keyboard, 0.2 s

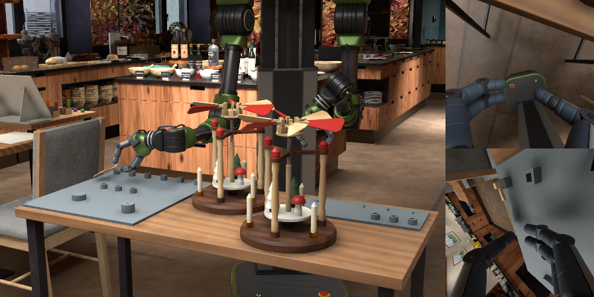R -365 479 2014, -73 66 18, 54 72 -43, 15, tips 0 -17 145, 12 15 146, -12 15 147. L 309 430 2022, -9 99 -14, -96 -4 29, 40, tips 0 29 129, 12 -28 131, -12 -28 130. Base. Camera 539, 0 21 98, 100 1 0

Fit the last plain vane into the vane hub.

R> a13 f5 w7 i6 q1
